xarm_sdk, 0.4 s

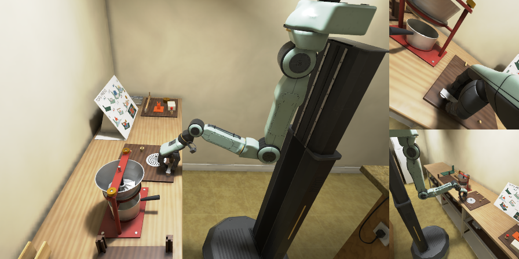R 523 -106 45, 0 0 -100, 99 -12 0, 17, tips 20 34 149, 31 71 150, 8 68 150, -13 48 79. Base. Camera 560 740 809, -15 -83 -53, -99 14 7
arm.set_servo_cartesian([522.8, -105.7, 44.5, 179.9, 0.1, 82.9])
arm.set_gripper_position(122)
arm.move_thumb(19.8, 34.2, 148.8)
arm.move_index(30.7, 71.2, 150.2)
arm.move_middle(8.4, 68.5, 150.1)
arm.move_ring(-13.4, 48.3, 79.5)
base.move(0.0, 0.0, 0.0)

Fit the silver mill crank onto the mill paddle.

arm.set_servo_cartesian([522.6, -105.7, 51.1, 179.9, 0.1, 82.9])
arm.set_gripper_position(0)
arm.move_thumb(22.9, 68.1, 136.7)
arm.move_index(28.5, 57.1, 143.9)
arm.move_middle(7.3, 52.8, 142.0)
arm.move_ring(-13.4, 48.3, 73.8)
